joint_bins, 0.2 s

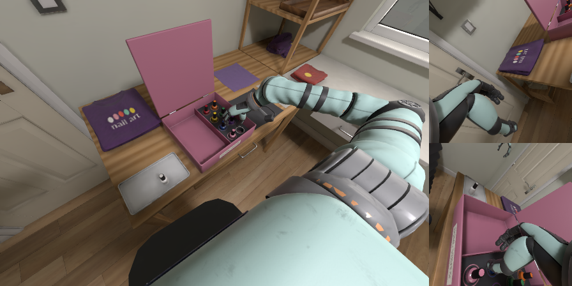R joints 3 84 -8 120 110 -55 -14, 384 -327 139, 3 2 -100, 60 80 3, 30, tips 13 18 105, 18 61 106, 3 61 105. L joints 14 92 -3 121 99 -68 42, 438 361 244, 0 0 -100, -97 26 0, 46, tips 13 -9 105, 17 -69 106, 4 -68 106. Torso joints 258. Base. Head -32 52. Camera 110 -40 591, 43 -32 -84, -52 -85 6

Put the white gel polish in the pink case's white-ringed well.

150 126 109 147 103 127 167 107 128 128 128 128 128 128 128 128 128 128 128 128 128 128 128 128 145 128 128 128 128 128 128 128 128 128 128 128 128 128 128 128
